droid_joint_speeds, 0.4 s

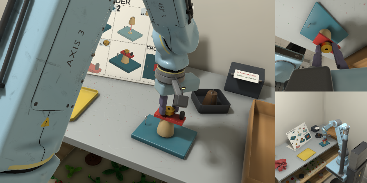R joints 18 24 9 115 -18 49 -65, 493 -87 915, 0 0 -100, 72 -70 0, 26. Torso joints 453. Base. Camera -37 -213 1287, 80 30 -52, 40 -92 7

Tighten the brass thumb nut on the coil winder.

[-0.45, 0.04, -0.53, -0.07, 0.30, 0.03, 1.86, 1.00, 0.000, 0.000, 0.000, 0.000]
